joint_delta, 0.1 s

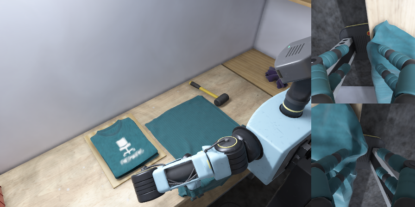R joints 59 76 -118 130 -133 60 57, 199 -287 936, -14 -5 -99, -97 -20 15, 44, tips 18 -30 131, 19 30 131, -19 30 131, -19 -31 131. L joints 63 69 -123 130 -133 59 65, 196 246 935, -15 0 -99, 97 -19 -14, 44, tips 19 30 131, 19 -30 131, -19 -31 131, -19 30 131. Torso joints 916. Base. Camera -153 632 2049, 61 -37 -71, -56 -83 -5

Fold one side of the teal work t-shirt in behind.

R526534518516565511457501t500499500i500501500m500500500r500499500 L535520508522553529475501t500501500i500500500m500499500r500500500
